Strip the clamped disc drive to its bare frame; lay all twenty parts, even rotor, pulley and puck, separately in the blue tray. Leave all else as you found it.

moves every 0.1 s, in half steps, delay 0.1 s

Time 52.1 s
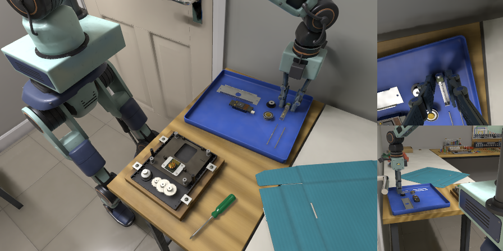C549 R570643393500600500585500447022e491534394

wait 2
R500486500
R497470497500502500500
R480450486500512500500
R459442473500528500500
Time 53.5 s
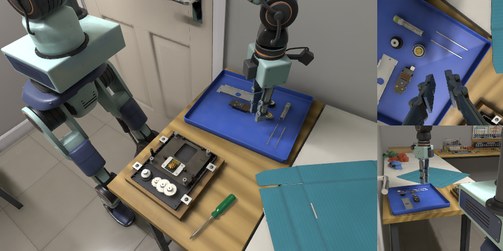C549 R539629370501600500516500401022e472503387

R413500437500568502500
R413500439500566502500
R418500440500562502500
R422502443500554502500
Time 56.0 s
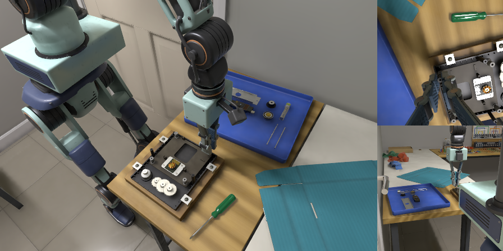C549 R508631348501600500441500419009e461494382

R586498543500494502500
R594510547500494500500
R594518547501494498500
R582530540501494498500
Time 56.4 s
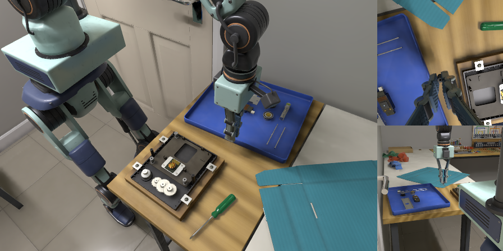C549 R525629356499600500443499418009e469499387

R570542535500496498500
R546546522500496498500
R521542511
R505530503
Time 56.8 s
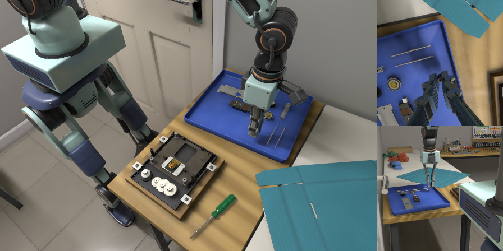C549 R540638363499600500446499416009e479510389

R502520500
R500510500
hold
hold
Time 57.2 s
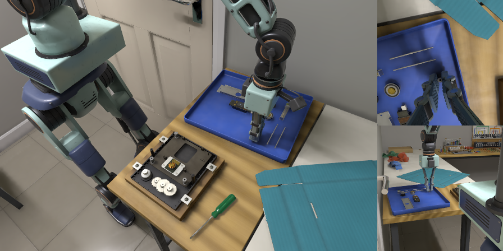C549 R540642364500600500447500415009e480513388

R500502500500500500510
hold
hold
hold
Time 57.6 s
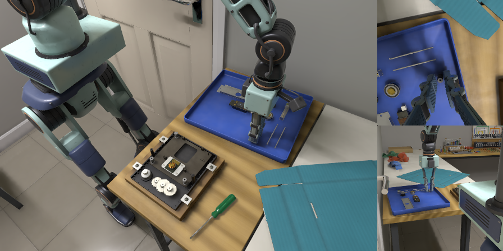C549 R541642364500600500447500415019e480513388

hold
hold
R500486500
R496470499
R475452500
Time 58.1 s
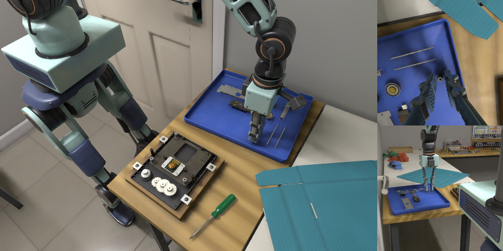C549 R541640364500600500447500415019e480512388

R448444498500502500500
R421454498500504500500
R405472498500504502500
R397484498500504502500
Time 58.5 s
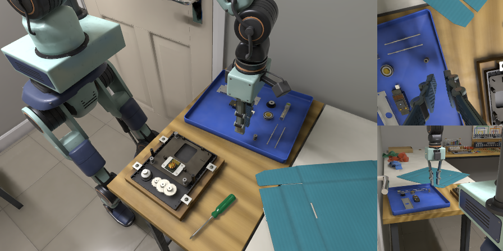C549 R527630364501600500445500416019e471501390

R395492499500504502500
R395496499500506502500
R395500499
R397502498500504502500
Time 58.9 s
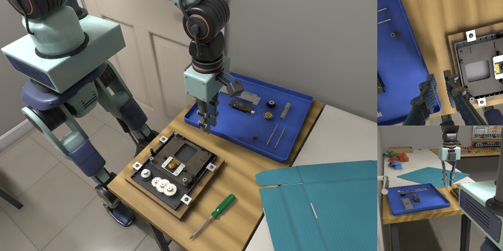C549 R505629363501600500442500418019e459490390

R405504498500504502500
R428514499
R457526500
R482528500
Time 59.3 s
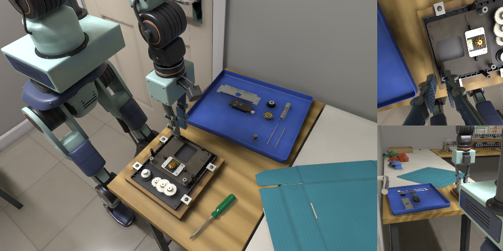C549 R487631363501600500441500419019e451484389

R496522499
R500512500
hold
hold
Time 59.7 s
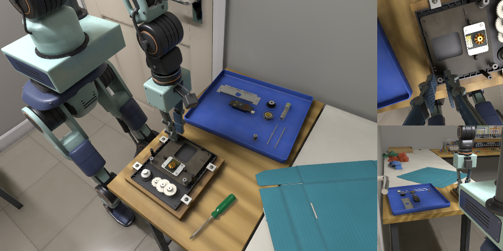C549 R486635363500600500441500419019e453486387

hold
R500500500500500500481
hold
hold
hold
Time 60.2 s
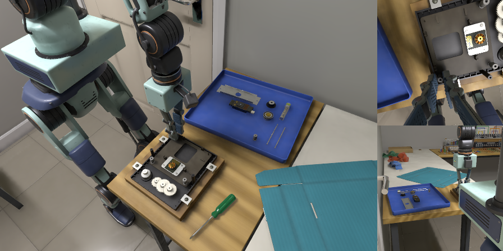C549 R486635363500600500441500419009e453486387

hold
hold
hold
hold
R500488500
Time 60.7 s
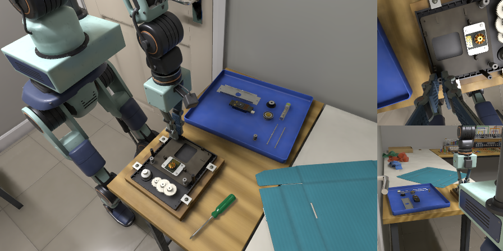C549 R486635363500600500441500419009e453486387

R502478501
R518470506
R541472515
R570482524500496500500
